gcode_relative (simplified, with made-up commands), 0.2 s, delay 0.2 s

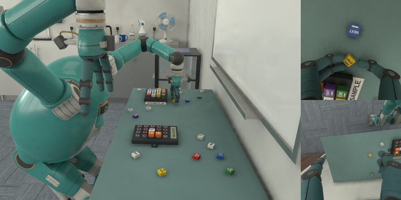R 312 -540 317, 0 0 -100, 0 100 0, 126, tips 0 -75 146, 12 74 147, -12 74 147. L 474 286 8, 0 0 -100, 20 -98 0, 26, tips 0 22 130, 12 -21 130, -12 -20 130. Base. Camera 494 -1075 512, -11 93 -35, 99 12 0

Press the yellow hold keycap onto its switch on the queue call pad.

T2 G91 G1 X0.0 Y0.0 Z0.0 A0.0 B0.0 C0.0 S13.6
T2 M100 (thumb) 0.0 -1.6 -0.5
T2 M100 (index) 0.0 3.0 0.0
T2 M100 (middle) 0.0 3.0 0.0
